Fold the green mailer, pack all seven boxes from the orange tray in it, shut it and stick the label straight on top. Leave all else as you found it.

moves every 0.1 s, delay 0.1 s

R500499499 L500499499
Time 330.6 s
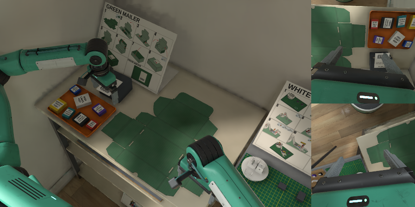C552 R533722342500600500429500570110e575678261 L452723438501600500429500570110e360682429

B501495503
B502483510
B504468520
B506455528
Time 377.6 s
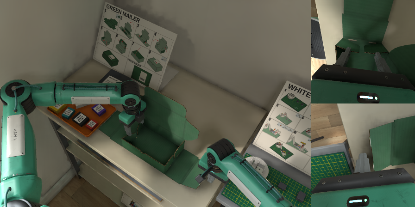C552 R553772370498600501418497558000e600706290 L480757421504600499560498580067e386692407

R486499509513500517500e511517479
R487490509517500524500e515522469
R485481512515500521500
R479477515509500513500
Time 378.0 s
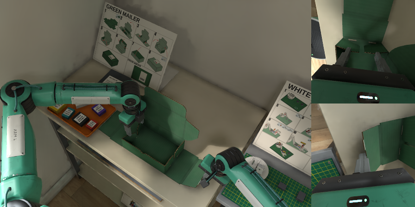C552 R548769374471593521424464554000e605713280 L480757421503600500560498580067e386693407

R477479516503500504500
R479483515498500497500
R481480514496500494500
R480476514495500493500
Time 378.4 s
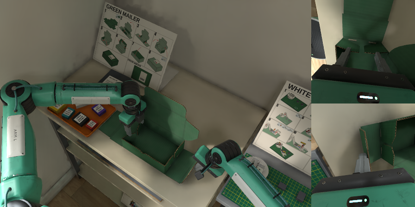C552 R539760380471593521424465554000e601709289 L480757421504600499560498580067e386693407

R476478516495500493500
R474483518496500494500
R482491512497500496500
hold
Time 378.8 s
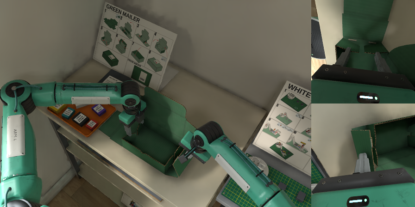C552 R530753387479597515421474556000e592702301 L480757421504600499560498580067e387693407

hold
hold
hold
R486502510e490497512 L498512499
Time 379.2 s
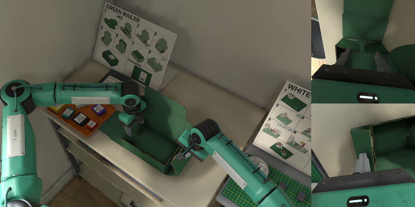C552 R530753387479597515421475556000e592702301 L480757421504600499560498580067e386693407

R474503518 L498513499
R473502519500500500500 L498515499
R479502515 L498516499
R482501513 L498517499
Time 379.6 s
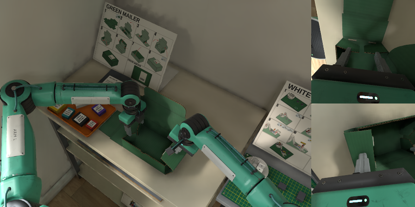C552 R520753393479597515421475556000e584701310 L480757421504600500560498580066e387693407

R482501513 L498518499
R483503512
R485507511
R489513508
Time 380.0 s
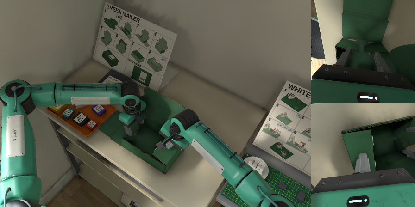C552 R513754398479597515421475556000e578702315 L480757421504600500560498580065e387693407

R493518506501500500500
R499519506506500495500e498502502
R504518506512500489500e501494499
R507515507518501486500
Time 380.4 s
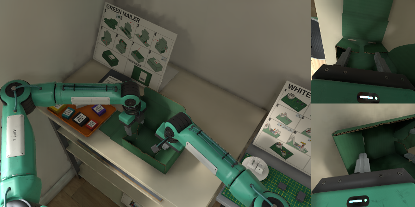C552 R512761401487596523419476554000e577703316 L480757421504600500560497580065e387693407

R508513507521501485500
R509510507523500485500
R508509506522499485500
R505507503517500487500
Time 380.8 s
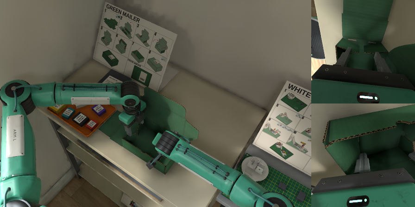C552 R515766404507584553414478546000e579701315 L480757421504600500560498580065e387693407

R502505500510502489500e494497505
R504505497501506490500e486493511
R508505496495509490500e483492513
R512505495492510489500e482492513
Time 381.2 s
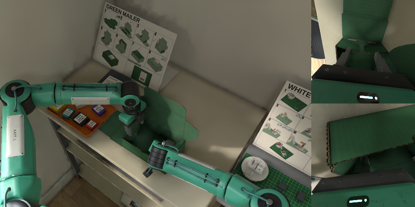C552 R517768403524579557415489551000e574698318 L480757421504600500560497580065e387693407

R515505494491511488500e481492513
R517504492491511488500
R518502492492511488500
R515501493495507492500
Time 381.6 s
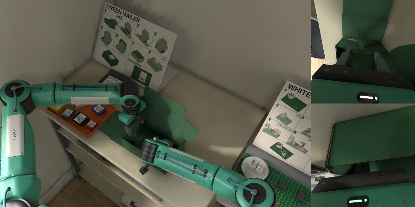C552 R521770400543580542422509563000e566696323 L480757421505600500560497580065e387693407

R512502495
R510507496500502497500
R509512497 L496518499
R508518498 L496518499498500502500
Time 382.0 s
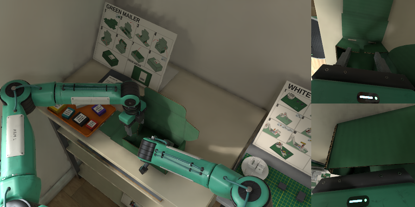C552 R522770400547579539425512565000e565697324 L480757421505600500560497580065e387693407

R507523498
R507521499
R506517499502499501500
R501505503505496504500e508501495
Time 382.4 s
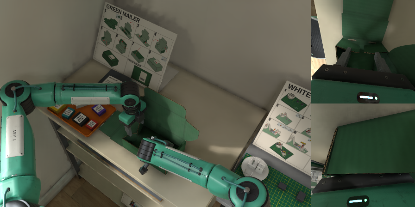C552 R522772399546580537425513565000e565698324 L480757421505600499560498580065e387693407

R496494506507494507500e513496491
R493491505501494514500e518500488
R490494500491495521500e519508488
R489497496485496524500e516513490
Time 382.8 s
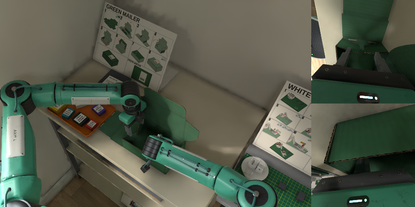C552 R519770400528589536420501560000e571698321 L480757421504600499560498580065e387693407

R489498495483496524500
R489498496482496524500
R490499496483497523500
R494506497489498515500 L497516499
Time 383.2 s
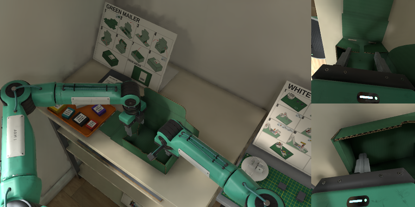C552 R515769398494599511419488557000e574707319 L480757421504600499560498580065e387693407

R498515499 L497514499
R499519500 L497512499
R500518500 L497511499
R500512500 L497510500
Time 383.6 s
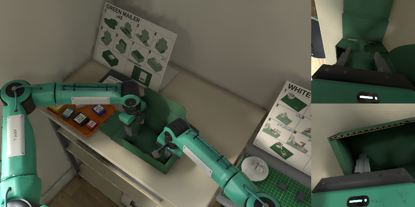C552 R514774398488599508419486557000e574711318 L480757421504600499560498580066e387693407

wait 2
R500510500 L497509500
R500508500 L497505500499499501500
R500506500 L493489502499492501500
R501504499 L489473504500483502500e492487496
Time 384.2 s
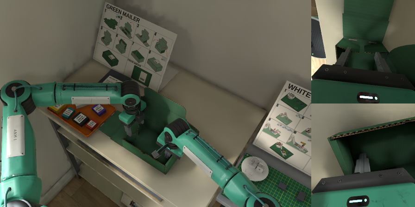C552 R514774398489599508419486557000e574711319 L480756421504600498559499581067e386693407

R507504495 L485473506500472501500e490487495
R514504490e512499491 L482486507500464502500e486492495
R519505486 L481496508500461502500
R520505485 L482498508501461502500
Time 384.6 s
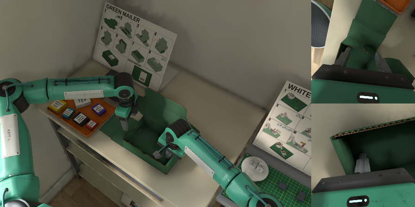C552 R517774396488599508419486557000e578710315 L472748424502600499519501598068e380689404

R520505485 L481500508501461502500
R518506486 L480503510500461501500
R510509492 L479508513499461500500e486503495
R502512497 L477514518499461500500e486504495
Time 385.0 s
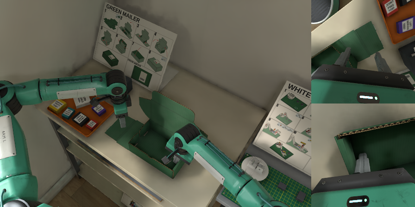C552 R524774391488599508419486557000e583710311 L464749428501600500462501593068e373690402

R500512499 L476523524498462499500e487510496
L477530528497464498500e488514497
L485521519498477498500
L495507507
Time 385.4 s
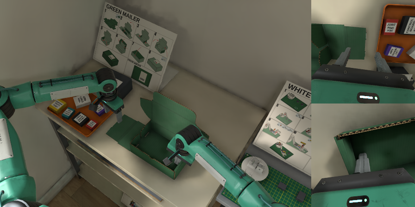C552 R524774391489599508419486557000e583710311 L454759438504600497420505560068e368694400

hold
L501499499
L500501499501500501460
L500507501502500503460
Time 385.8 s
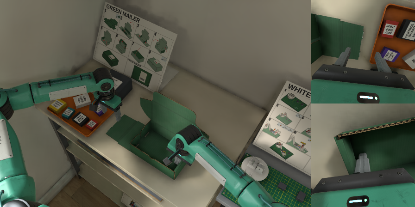C552 R524774391489599508419486557000e583711311 L454760439504600497419505558068e368694400

L500513502503501505460
L500516502504501505460
L499517502504501505475
L499516503504501506500
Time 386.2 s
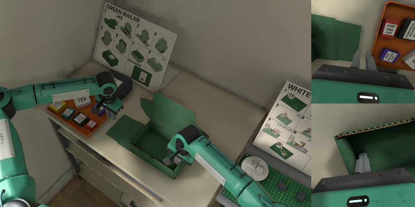C552 R524774391489599508419486557000e583711311 L453765440498600502419497558000e371695402

L499516503504500506500
L501515500504500505500
L504513497504500504500
L508507495e512497504
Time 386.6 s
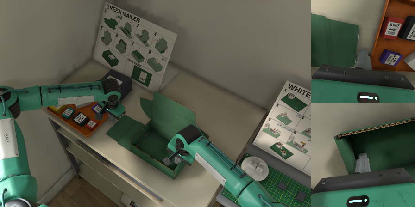C552 R524774391489599508419486557000e583711311 L453772441490599507420488558000e375697404

L510501493
L509499493498500498500
L505495496494500493500
L505491496487501483500
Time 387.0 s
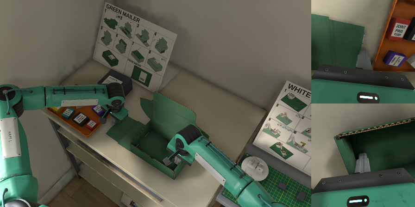C552 R524774391489599508419486557000e583711311 L455773439490599507419487558000e375696404

L506487495481501475500
L510485492479500472500
L514484489481500474500
L520486485488500483500e495505498
